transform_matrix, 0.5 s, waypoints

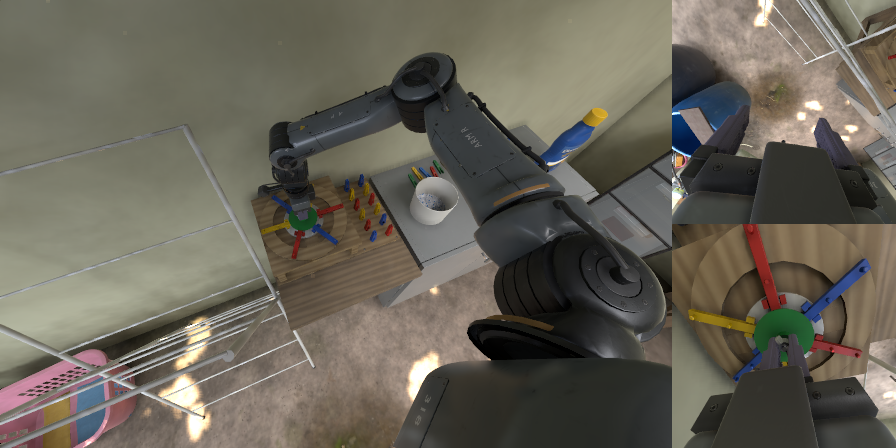R 521 -329 140, 0 0 -100, -79 61 0, 15. L 320 250 554, 0 0 -100, 0 -100 0, 94. Base. Head -55 62. Camera 197 -53 835, 27 -39 -88, -82 -58 0
right matrix: -0.610 -0.792 -0.001 0.521 -0.792 0.610 -0.002 -0.329 0.002 0.000 -1.000 0.140; gripper: 0.015
left matrix: 1.000 0.000 0.000 0.320 0.000 -1.000 0.000 0.250 0.000 0.000 -1.000 0.554; gripper: 0.094
base: 0.000 0.000 0.000
head: -0.956 1.077

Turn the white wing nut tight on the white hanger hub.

right matrix: -0.966 0.260 -0.003 0.521 0.260 0.966 0.000 -0.329 0.003 -0.001 -1.000 0.140; gripper: 0.013
